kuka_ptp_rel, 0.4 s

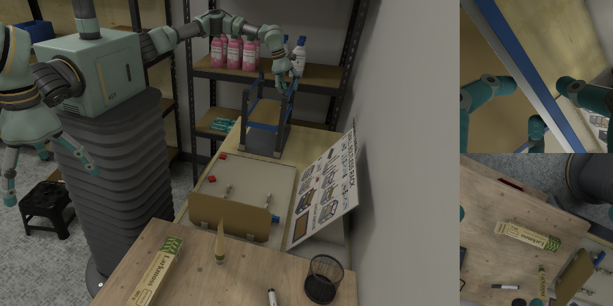R joints 139 82 -106 118 -134 155 64, 309 -437 418, 0 0 -100, 0 100 0, 142, tips 0 -82 147, 71 41 147, -71 41 147. L joints 116 67 -124 78 -104 72 -6, 570 546 284, 38 4 -92, 92 7 38, 45, tips 0 30 146, 27 -15 146, -26 -15 147. Torso joints 499. Base. Camera 797 -715 781, -31 77 -57, 92 39 3

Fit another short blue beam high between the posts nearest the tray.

R: PTP_REL {A1 -0.35, A2 -0.17, A3 -0.01, A4 -0.37, A5 0.18, A6 -0.46, A7 0.11}
L: PTP_REL {A1 6.52, A2 -8.75, A3 -0.68, A4 0.84, A5 -4.15, A6 16.24, A7 14.27}
L: GRIP(33.7)
L: SET_thumb({thumb_x 0.0, thumb_y -0.3, thumb_z 0.5})
L: SET_index({index_x 0.0, index_y 0.3, index_z 0.1})
L: SET_middle({middle_x 0.0, middle_y 0.3, middle_z 0.1})
